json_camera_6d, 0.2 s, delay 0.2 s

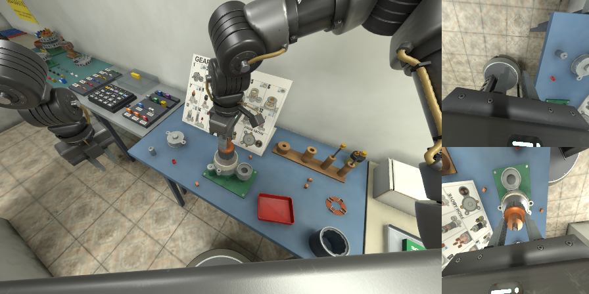R 17 -17 504, 0 63 78, -45 70 -56, 37. L -342 49 500, 0 62 78, 65 -59 47, 26. Base. Camera 563, 0 -63 -78
{"right": {"position": [0.017, -0.017, 0.504], "rotation": [0.893, 0.348, -0.285, -0.449, 0.697, -0.558], "gripper": 0.037}, "left": {"position": [-0.342, 0.049, 0.500], "rotation": [-0.761, -0.507, 0.406, 0.649, -0.595, 0.475], "gripper": 0.026}, "base": [0.000, 0.000, 0.000]}

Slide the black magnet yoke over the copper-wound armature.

{"right": {"position": [0.016, -0.022, 0.497], "rotation": [0.894, 0.347, -0.285, -0.449, 0.696, -0.560], "gripper": 0.034}, "left": {"position": [-0.343, 0.049, 0.500], "rotation": [-0.761, -0.506, 0.406, 0.649, -0.595, 0.475], "gripper": 0.026}, "base": [0.000, 0.000, 0.000]}
